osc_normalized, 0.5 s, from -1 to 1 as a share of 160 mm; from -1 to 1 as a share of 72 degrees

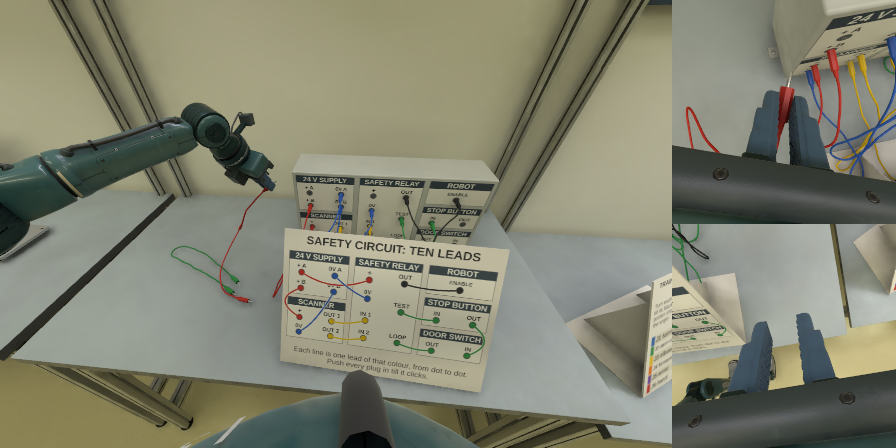R 337 -416 361, 42 0 -91, 1 -100 1, 22. L 630 225 266, 49 -22 -84, -42 -91 -1, 11. Base. Head 5 40. Camera 114 8 584, 76 6 -64, 8 -100 0

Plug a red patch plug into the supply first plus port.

[0.000, 0.000, 0.000, 0.000, 0.000, 0.000, 0.59, 0.085, -0.504, -0.211, 0.006, 0.032, 0.292, 1.00, 0.000, 0.000, 0.000, 0.000, 0.000]
